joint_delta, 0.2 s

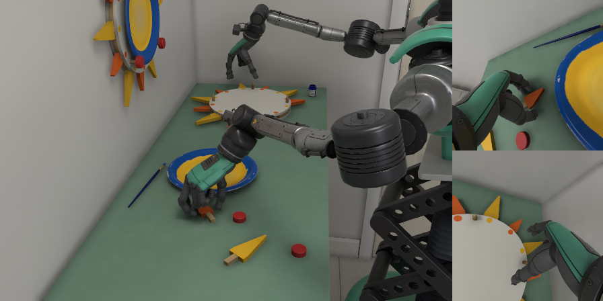R joints 81 26 -46 51 41 -81 27, 710 -281 81, -19 4 -98, 95 -24 -20, 96, tips 16 -12 123, 24 106 124, 6 106 125, -10 40 66, -22 39 60. L joints 90 84 -96 121 43 -75 93, 474 393 16, 0 -1 -100, -71 -70 1, 43, tips 15 -18 125, 24 -76 125, 6 -76 125, -10 -40 66, -22 -39 59. Torso joints 193. Base. Camera 18 1131 603, 42 -78 -46, -89 -46 -3

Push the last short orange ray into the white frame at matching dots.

R501499500498500500500500t500500500i500500501m500500500r500500500l500500499 L496501498498496505503499t501501500i500500500m500500500r500500499l500500500 B500500500
